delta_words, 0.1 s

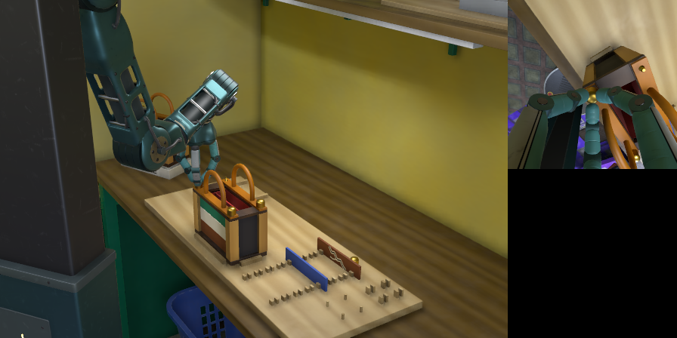R -137 642 1456, 0 100 0, 86 0 -51, 12, tips 0 -14 152, 12 7 152, -12 7 152. Base. Camera 813, 0 39 92, 100 1 0

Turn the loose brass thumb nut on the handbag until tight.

R down 6 cw 17 open 1t500500500i500500500m500500500 B500500500
